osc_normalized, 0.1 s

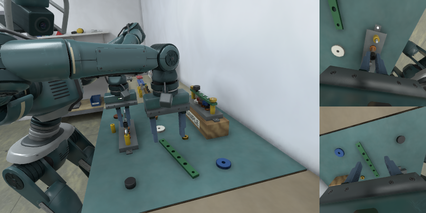R 528 -176 128, 0 0 -100, -93 -38 0, 66. L 340 -32 88, 0 0 -100, -93 -38 0, 16. Base. Camera 595 -593 384, -19 91 -37, 98 17 -8

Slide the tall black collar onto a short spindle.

[0.000, 0.000, 0.000, 0.000, 0.000, 0.000, -0.20, 0.000, 0.001, -0.018, 0.000, 0.000, 0.000, 1.00, 0.000, 0.000, 0.000]
